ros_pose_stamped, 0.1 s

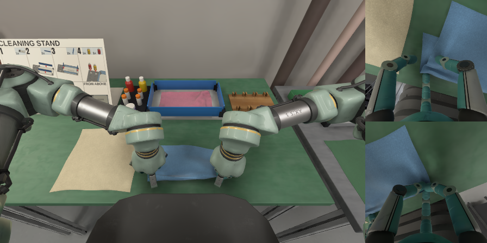R 327 -123 22, 0 0 -100, -87 -49 0, 0, tips 0 -9 145, 3 2 142, -9 5 145. L 343 102 17, 4 8 -100, 74 -67 -3, 44, tips 0 30 147, 26 -15 147, -26 -15 147. Base. Head 0 48. Camera 105 0 532, 67 0 -75, 0 -100 0
right_pose: {position: {x: 0.3265, y: -0.1232, z: 0.0220}, orientation: {x: 0.865, y: -0.503, z: 0.001, w: 0.002}}
right_gripper: {position: 0.0000}
right_thumb: {thumb_x: 0.0000, thumb_y: -0.0086, thumb_z: 0.1453}
right_index: {index_x: 0.0028, index_y: 0.0018, index_z: 0.1422}
right_middle: {middle_x: -0.0086, middle_y: 0.0050, middle_z: 0.1450}
left_pose: {position: {x: 0.3427, y: 0.1017, z: 0.0172}, orientation: {x: -0.914, y: -0.402, z: -0.034, w: 0.029}}
left_gripper: {position: 0.0441}
left_thumb: {thumb_x: 0.0000, thumb_y: 0.0302, thumb_z: 0.1465}
left_index: {index_x: 0.0259, index_y: -0.0151, index_z: 0.1471}
left_middle: {middle_x: -0.0261, middle_y: -0.0149, middle_z: 0.1469}
base: {forward: 0.0000, left: 0.0000, turn_left: 0.000}
head: {pan: -0.001, tilt: 0.838}

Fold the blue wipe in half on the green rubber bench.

right_thumb: {thumb_x: 0.0000, thumb_y: 0.0033, thumb_z: 0.1383}
right_index: {index_x: -0.0069, index_y: -0.0041, index_z: 0.1356}
right_middle: {middle_x: 0.0068, middle_y: -0.0040, middle_z: 0.1349}
left_pose: {position: {x: 0.3402, y: 0.1005, z: 0.0161}, orientation: {x: -0.914, y: -0.403, z: -0.034, w: 0.029}}
left_gripper: {position: 0.0329}
left_thumb: {thumb_x: 0.0000, thumb_y: 0.0253, thumb_z: 0.1465}
left_index: {index_x: 0.0202, index_y: -0.0119, index_z: 0.1471}
left_middle: {middle_x: -0.0211, middle_y: -0.0120, middle_z: 0.1469}
base: {forward: -0.0001, left: -0.0001, turn_left: 0.000}
head: {pan: 0.000, tilt: 0.838}
